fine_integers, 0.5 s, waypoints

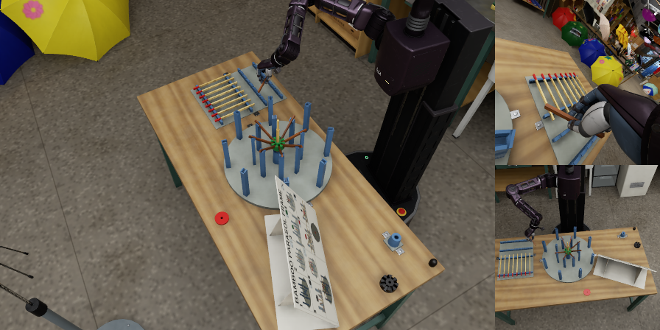R 496 -271 171, 7 3 -100, 65 -76 2, 3, tips 12 31 104, 20 46 106, 5 47 105, -8 35 51, -18 34 47. Base. Camera 889 922 1310, -14 -57 -81, -95 31 -6
49553,-27051,17086,-29367,-10879,-1199,307,1214,3056,10431,1982,4593,10553,510,4652,10545,-805,3453,5147,-1827,3401,4657,0,0,0

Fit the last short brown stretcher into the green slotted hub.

52244,-10073,27372,-26898,-18051,2246,0,1346,3502,10298,1940,4294,10426,571,4402,10517,-811,3415,5178,-1812,3403,4650,12,-15,-1
